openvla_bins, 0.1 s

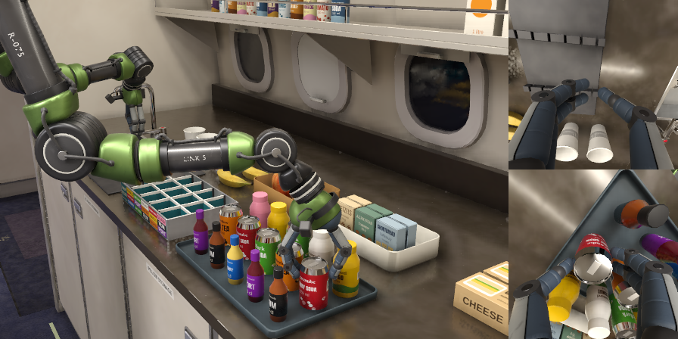R 109 182 1008, 2 95 32, -97 -5 22, 49, tips 0 -35 145, 12 31 146, -12 31 146. L -382 -124 1767, 1 95 32, -52 -27 81, 12, tips 0 15 145, 12 -14 147, -12 -14 146. Base. Camera 579, -1 -95 -32

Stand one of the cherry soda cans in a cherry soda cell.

128 128 128 128 128 128 62 128 135 125 128 123 126 128 123 126 128 128 128 128 128 128 24 128 128 128 128 128 128 128 128 128 128 128 128
